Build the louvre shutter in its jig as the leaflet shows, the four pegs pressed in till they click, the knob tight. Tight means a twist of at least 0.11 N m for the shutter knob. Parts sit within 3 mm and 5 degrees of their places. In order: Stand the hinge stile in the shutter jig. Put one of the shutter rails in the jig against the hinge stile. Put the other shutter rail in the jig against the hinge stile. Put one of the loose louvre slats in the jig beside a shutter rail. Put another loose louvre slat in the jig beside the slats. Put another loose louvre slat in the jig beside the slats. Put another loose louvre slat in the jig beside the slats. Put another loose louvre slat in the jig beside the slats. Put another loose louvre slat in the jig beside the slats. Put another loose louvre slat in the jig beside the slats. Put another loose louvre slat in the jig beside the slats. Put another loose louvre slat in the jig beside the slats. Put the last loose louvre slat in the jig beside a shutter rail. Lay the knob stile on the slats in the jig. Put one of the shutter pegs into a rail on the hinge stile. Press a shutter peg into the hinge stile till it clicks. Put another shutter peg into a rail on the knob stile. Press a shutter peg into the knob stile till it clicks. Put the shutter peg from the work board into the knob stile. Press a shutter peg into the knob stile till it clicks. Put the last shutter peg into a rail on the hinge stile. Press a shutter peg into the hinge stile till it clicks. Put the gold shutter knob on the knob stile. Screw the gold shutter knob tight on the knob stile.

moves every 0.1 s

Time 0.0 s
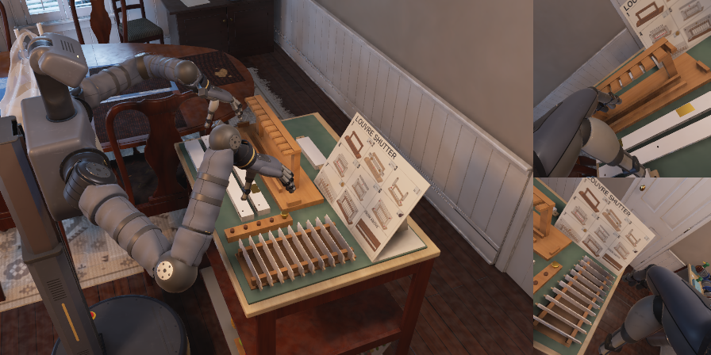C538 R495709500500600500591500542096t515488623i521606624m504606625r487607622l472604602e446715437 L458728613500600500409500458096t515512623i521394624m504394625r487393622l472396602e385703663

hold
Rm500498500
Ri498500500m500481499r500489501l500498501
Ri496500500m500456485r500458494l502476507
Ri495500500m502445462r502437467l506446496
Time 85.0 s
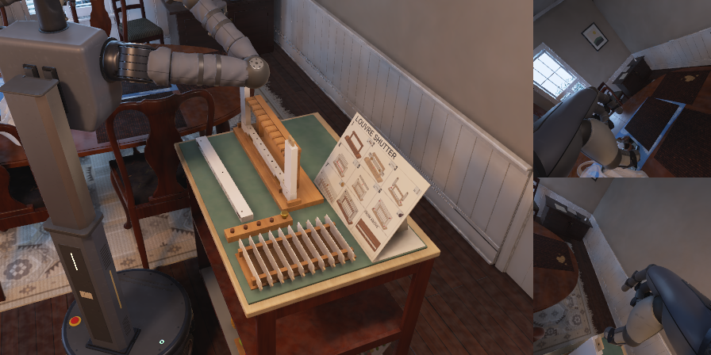C538 R447672681510594533527465590043t515507624i515587625m507544574r490540566l479539560e485672590 L309672716507594534482535408043t515493624i515414625m506457574r490460566l478461559e227656650

B500500440
R501500499 B500500434
B499500430
L501499499 B499500426
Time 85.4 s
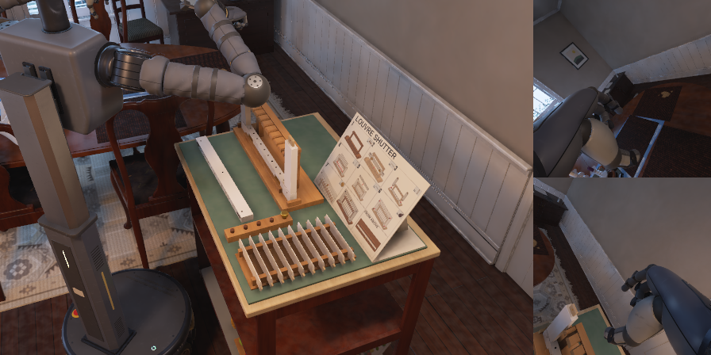C538 R469672657517594530546466582043t515507624i515587625m507544574r490540566l479539560e486672563 L341672721514594532462535414043t515493624i515414625m506457574r490460566l478461559e244656672

L501499499 B499500422
B500500419
B500500418
B499500417
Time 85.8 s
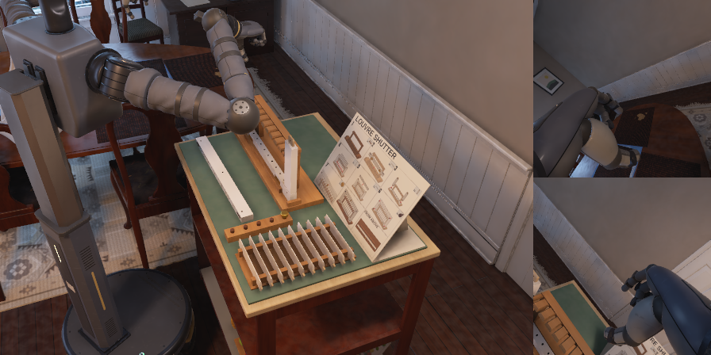C538 R485672624524594525565465568043t515507624i515587625m507544574r490540566l479539560e479672529 L378672718521594527443535426043t515493624i515414625m506457574r490460566l478461559e271656694

B499500417
B499500417
B499500419
B499499421
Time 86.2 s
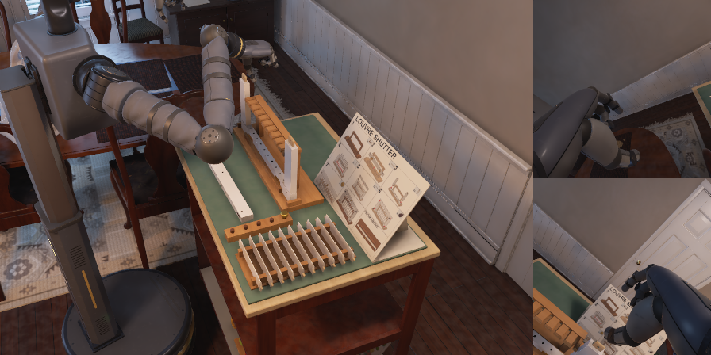C538 R493672588529594518580465550043t515507624i515587625m507544574r490540566l479539560e464672498 L412672706527594521426535442043t515493624i515414625m506457574r490460566l478461559e303656708

B500499425
B500499429
B499499435
B499499440
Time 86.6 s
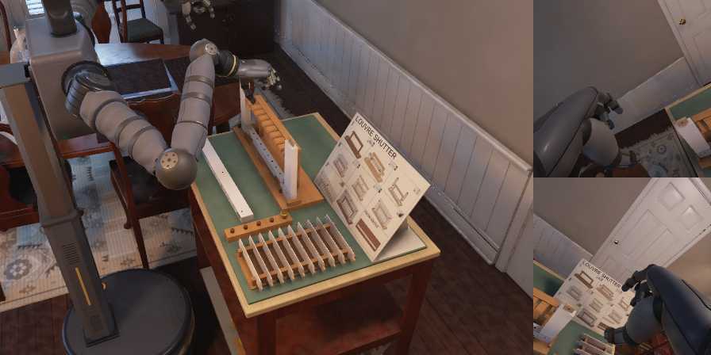C538 R494672558532594512588466532043t515507624i515587625m507544574r490540566l479539560e445672475 L439672689531594515416534459043t515493624i515414625m506457574r490460566l478461559e333656715

B499499445
B499499452
R500500501 L499500501 B499499459
Re501498501 B500499467
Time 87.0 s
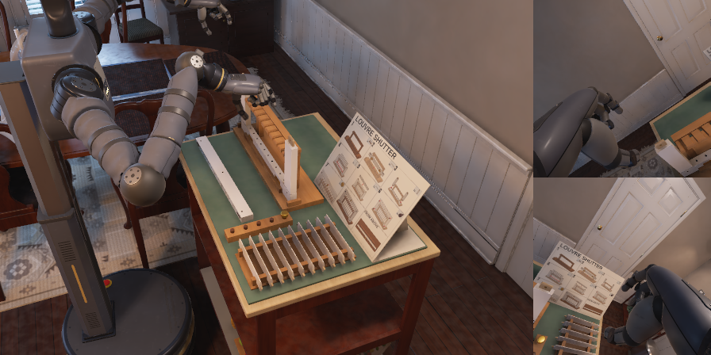C538 R490672537534594507592465520043t515507624i515587625m507544574r490540566l479539560e430672461 L453672675533594511411535471043t515493624i515414625m506457574r490460566l478461559e354656715

B500499475
R500499501 L499500501 B499499484
R500499502 L499500502 B499499492
hold
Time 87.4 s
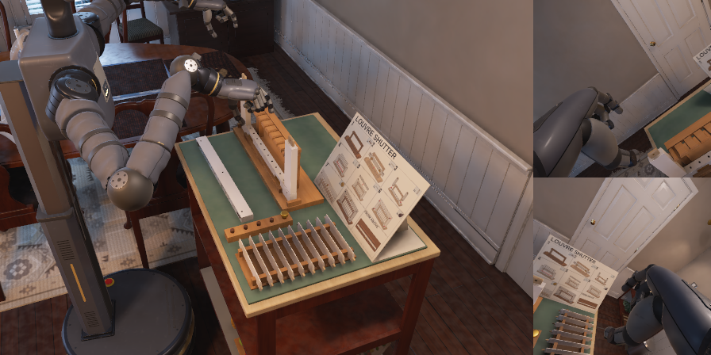C538 R488672532534594506592465516043t515507624i515587625m507544574r490540566l479539560e424671457 L457672671533594509410535475043t515493624i515414625m506457574r490460566l478461559e361656714

R499500501 L499500501
hold
hold
hold
hold
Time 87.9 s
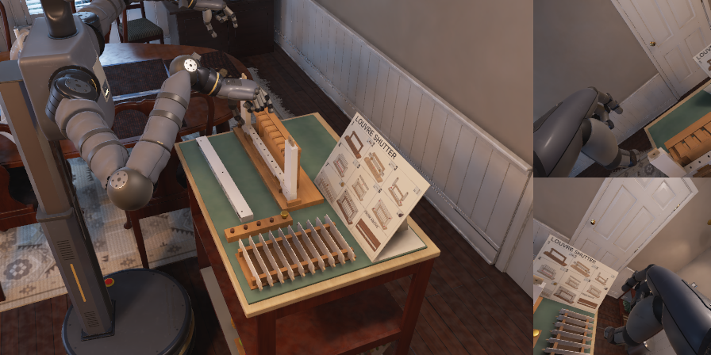C538 R488672532534594506593465516043t515507624i515587625m507544574r490540566l479539560e424671457 L457672671533594509410535475043t515493624i515414625m506457574r490460566l478461559e361656714

hold
R499514498500499503500t500504500i500495500 B500500500
R498529496501497506500t500511500i500488500
R498541494501496509500t500511500i500488500
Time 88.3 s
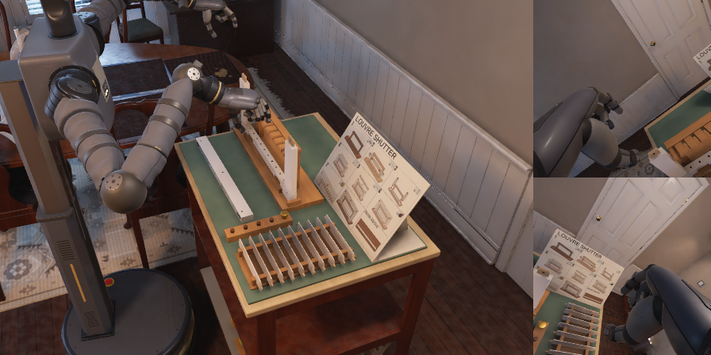C538 R487680531528596507594471518033t515514625i515579626m507544574r490540566l479539560e421672455 L457672671533594509410535475043t515493624i515414625m506457574r490460566l478461559e361656714

R499548493502496510500t500510500i500488500
R500552494502496511500t500509500i500487500
R501552495503496511500t500509500i501488500
R501552495504496511500t500510500i500494500
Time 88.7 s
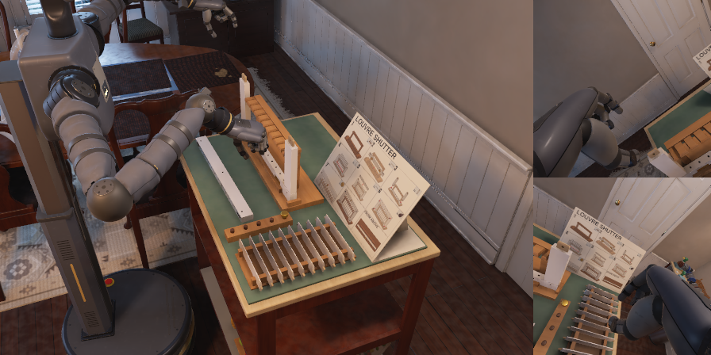C538 R487703528511599512596486523014t515525625i515564626m507544574r490540566l479539560e414674451 L457672671533594509410535475043t515493624i515414625m506457574r490460566l478461559e361656714

R501552494504496510500t500502499i500496499
R501553494504496510500t501511497i502486496m500500499r500500498l500500498
R500552493505496510500t500502500i500499500m500500501r500500501l501500500
R499552491506496509500t500510498i501492498m500500499r500500499l500500499
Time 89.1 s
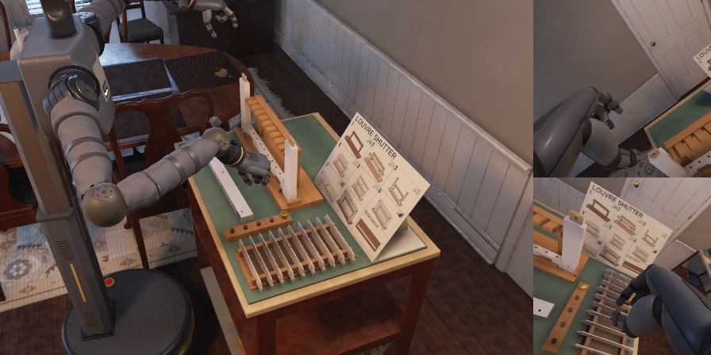C538 R487726526495598519596499529003t516532623i516557624m507544574r490540565l479539559e411678450 L457672671533594509410535475043t515493624i515414625m506457574r490460566l478461559e361656714

R498551489506497507500t499498501i499506502m500500501r500500501l500500501
R496551487506497506500t500503499i500497499
R495550484505497504500t500497502i499506502e495504499
R493550482505497502500t500498501
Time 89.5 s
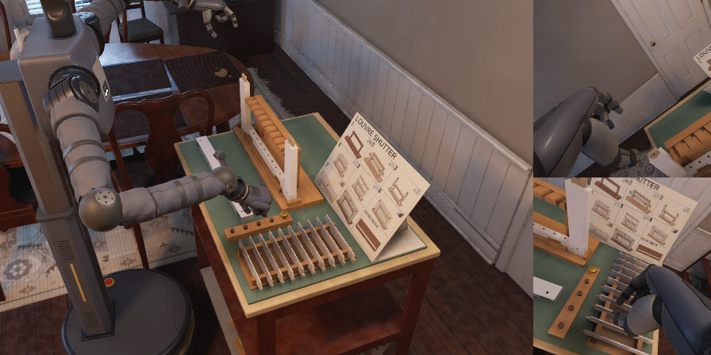C538 R485748520486595526594505534003t515533624i516559625m507544574r490540566l478539559e408681450 L457672671533594509410535475043t515493624i515414625m506457574r490460566l478461559e361656714

R491549481504498501500
R490549482503498501500i500502500
R490547483503498500500
R493540487502499499500
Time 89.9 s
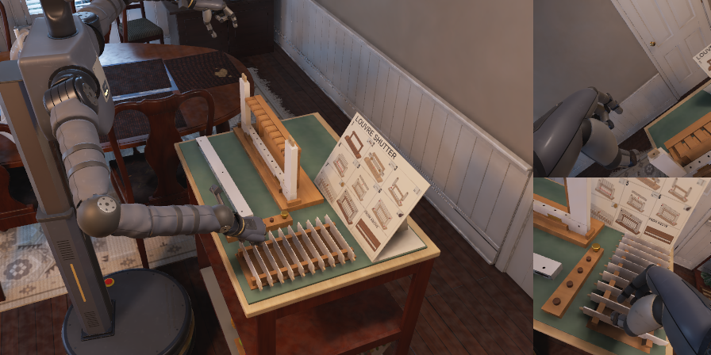C538 R481769513484594531593504537006t515532624i516562625m507544574r490540566l478539560e406686451 L457672671533594509410535475043t515493624i515414625m506457574r490460566l478461559e361656714

R496530492
R498516497500500499500
hold
hold
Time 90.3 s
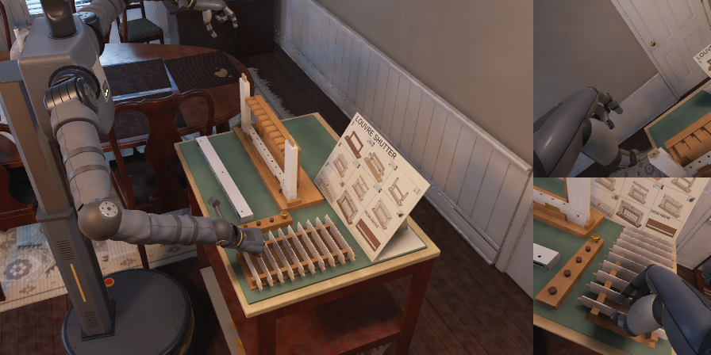C538 R480775511485594531593503537006t515532624i516562625m507544574r490540566l478539560e405690452 L457672671533594509410535475043t515493624i515414625m506457574r490460566l478461559e361656714

hold
R500500500
R500501500
R500507501500499500500
R500513501
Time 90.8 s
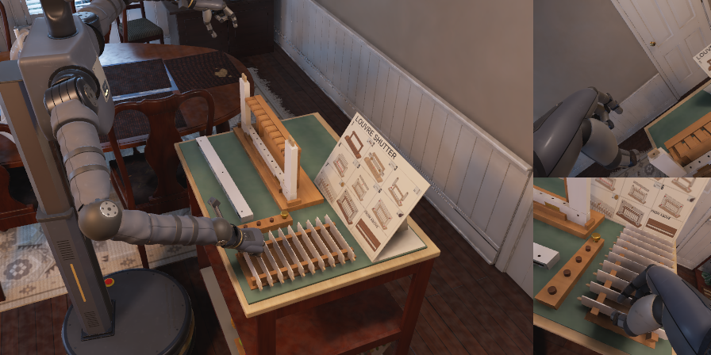C538 R480776511485594531593503537006t515532624i516562625m507544574r490540566l478539560e405690453 L457672671533594509410535475043t515493624i515414625m506457574r490460566l478461559e361656714

R500515500
R500514500
R500511500
R500507500
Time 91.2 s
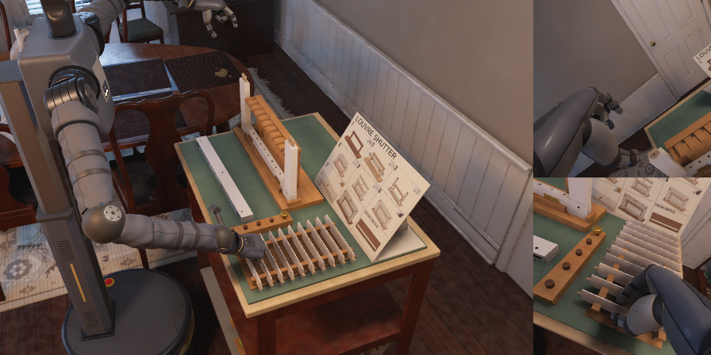C538 R480782512485594531593503538006t515532624i516562625m507544574r490540566l478539560e406695455 L457672671533594509410535475043t515493624i515414625m506457574r490460566l478461559e361656714

R500503500
hold
hold
Rt500505500i500495500
hold
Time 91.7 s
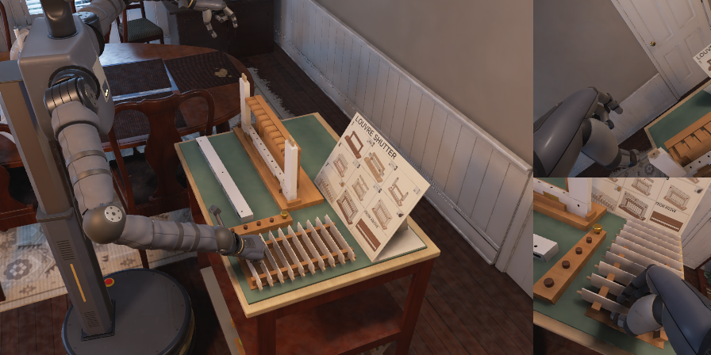C538 R480783512485594531593503538005t515532624i516561626m507544574r490540566l478539560e406695455 L457672671533594509410535475043t515493624i515414625m506457574r490460566l478461559e361656714

R500500500t500505500i501495500
Rt500504500i501495500
Rt500504500i501495500
Rt500501499i500497499
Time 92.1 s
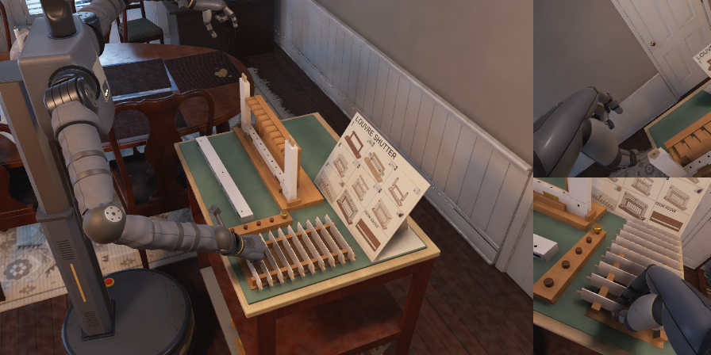C538 R480783512485594531593503538000t515537625i516556626m507544574r490540566l478539560e406695455 L457672671533594509410535475043t515493624i515414625m506457574r490460566l478461559e361656714

Rt501507497i501493497m500500498r500500499l501500499
Rt501512495i502488495m500500497r500500497l501500497
Rt501514495i502487495m500500497
Ri502487495m500500497r500500497l501500497
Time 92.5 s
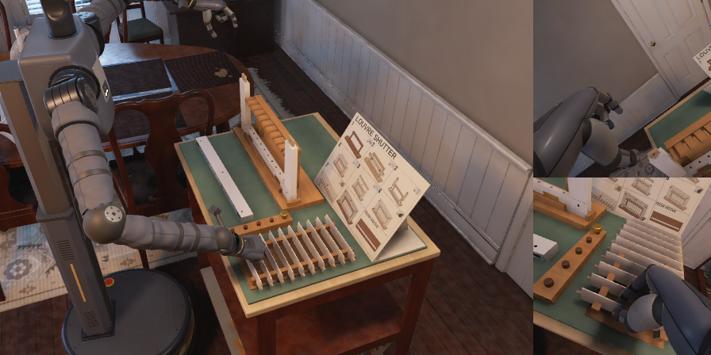C538 R480783512485594531593503538000t515538624i516555625m507544572r490540563l479539557e406695455 L457672671533594509410535475043t515493624i515414625m506457574r490460566l478461559e361656714

R500498500m500500497r500500497l501500497
R500495500m500500497
R500490500m500500497r500500497l500500498
R500486500m500500497r500500497l500500498
